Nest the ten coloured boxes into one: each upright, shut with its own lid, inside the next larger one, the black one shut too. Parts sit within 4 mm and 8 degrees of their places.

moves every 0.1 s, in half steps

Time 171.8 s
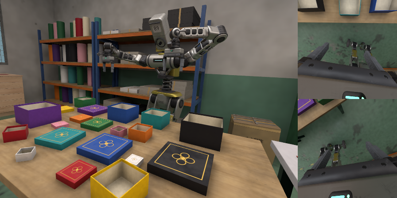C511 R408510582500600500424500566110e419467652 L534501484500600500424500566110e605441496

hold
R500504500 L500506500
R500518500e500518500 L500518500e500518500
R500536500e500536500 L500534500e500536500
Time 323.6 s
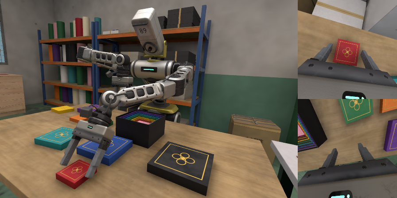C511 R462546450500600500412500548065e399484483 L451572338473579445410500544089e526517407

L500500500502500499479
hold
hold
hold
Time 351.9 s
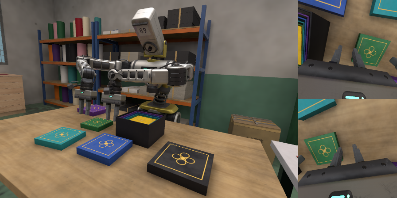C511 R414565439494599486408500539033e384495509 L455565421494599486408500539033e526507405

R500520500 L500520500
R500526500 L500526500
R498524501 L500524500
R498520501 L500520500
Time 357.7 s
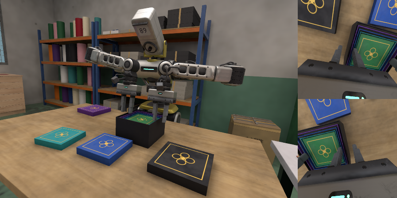C511 R473552417494599488412500547033e419486465 L511555397494599488411501547033e586503407

R440464482497496499488 L493474499
R414482476496494500500 L468466495498498501500e471482484
R399506473495494503500 L439466488496496502487e444480476
R393520472495494503500 L415478482495494503500e416486471
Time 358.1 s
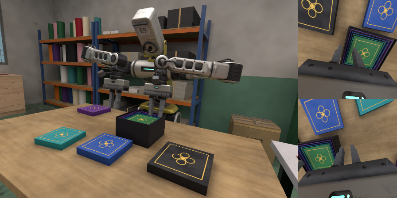C511 R457548412493599484410501543021e409485471 L504548395494599486411501545024e580500405

R393524472495492503500 L400494479495494503500
R393522472495492503500 L393502479495492503500
R393522472495494503500 L390504478493492504500
R393522472495494503500 L390502478493492504500
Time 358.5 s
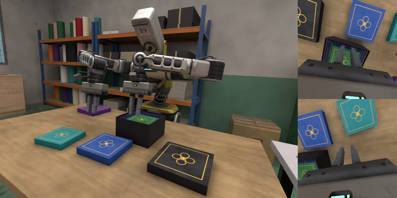C511 R434553406493598480408501538021e401490478 L482548391493598482408501540020e558499400

R393522472493492504500 L391502480493492504500
R395522471493492504500 L390502478493492504500
R395520471495494503500 L392504477493492504500e394496519
R396522472495494503500 L392510477493494504500e394496528
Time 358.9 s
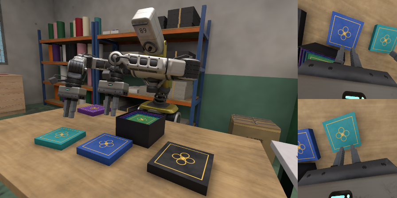C511 R411557400492597476406500533021e397495482 L459548386492597477406501534020e535499402

R404524475494494501500 L395518478493494504500e395504537
R422522479494494501500 L403534480493494504500e399512544
R443518483 L417548481493494504500
R465514490 L445554487495496503500
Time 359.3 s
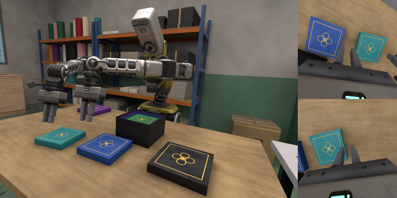C511 R393562395493596472404501529021e397500482 L438555382492596473405500530020e513501411

R481512494499498503500 L471552493
R494508497 L489540497498500501500
R499506498498500501500 L496526497
L499514498
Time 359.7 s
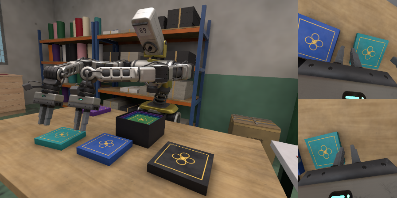C511 R391564394492596472404500529021e398501481 L434563381492596472404500529020e508506415

L500508500
L500504500
hold
hold
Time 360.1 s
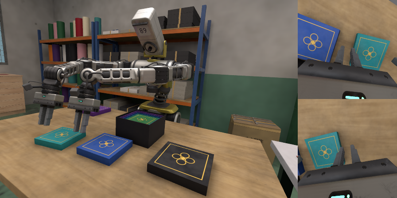C511 R391564394492595471404500529021e397501481 L434564381491595471404500529020e508507415

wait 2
R500510500 L500510500
R498520501 L500520500
R500528500 L500528500
R500526500 L500526500
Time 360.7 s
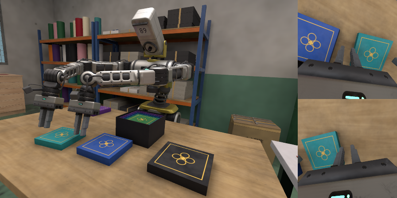C511 R391568395492596472404500529021e398503481 L434568381491595472404500529020e508509415

R500520500 L500520500
R498514501 L500514500
R500510500 L500510500
L500506500
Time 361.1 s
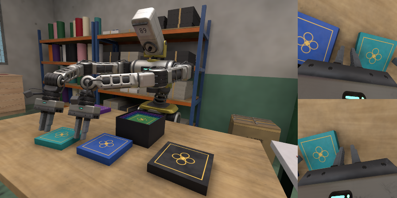C511 R391571395492596472404500529021e398504481 L434571381491595472404500529020e508510416

R504502498 L496502502
R507500496 L492500502
R510500497 L490500503
R508500498 L492500502
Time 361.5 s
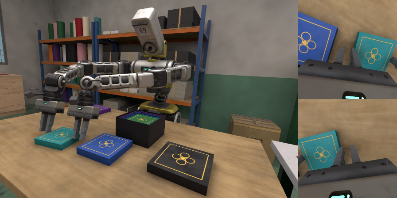C511 R392572394492596472404500529021e398505480 L433572382491595472404500529020e506511417

R506500499
R504498498 L498498501
R504488498 L498488501
R504472498 L498472501
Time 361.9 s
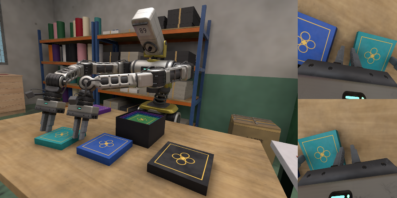C511 R393571394491596472404500529020e399504480 L432571382492595471404500529019e506510418

R505448502 L501448502
R511428503 L506428503
R523416505500502500500e495450507 L519416506e529452473
R539418508 L533416507500502500500
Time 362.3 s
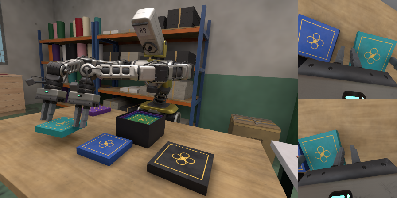C511 R395557395491595472404500529020e397497482 L434557382492595471404500529019e509503414

R558428514501504497500 L551426511500504500500
R572442520501506497500 L565442515503506501500
R588458523500506500500 L579460516503506501500
R598474524500506500500 L589474517501506502500
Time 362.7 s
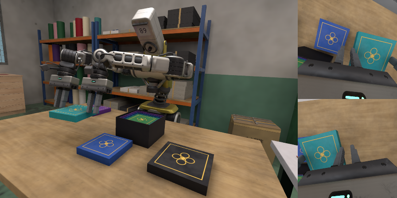C511 R406545398490596472405500533020e397488484 L445545384491595471405501532019e525497405

R601488527501506497500 L595486519500508500500
R604494528501506497500 L595492519502508499500e599494478
R604496528499508498500 L596496521502506499500e599494485
R604496528499508498500 L596496521503506501500e598496492
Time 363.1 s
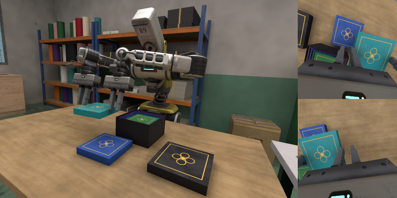C511 R430543404488595473408500538020e400484481 L468543388489595472407501537019e546496400

R604496528500506500500 L596496521503508501500
R606496527502506499500 L596496521500508500500
R604496528501506497500 L596498521500508500500
R603496526499506498500e547478465 L595498519502508499500
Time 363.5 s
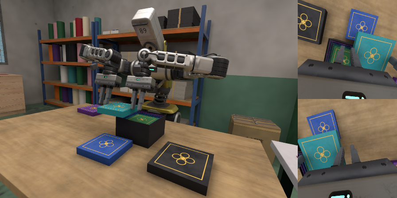C511 R451542410487596474410499543020e407481475 L489542392487595472410501543019e567497401

R600500525499506498500 L590502519502506499500
R593506524499506498500 L585506518502506499500
R574512519501506497500 L566512516
R552514512 L547514511501504502500
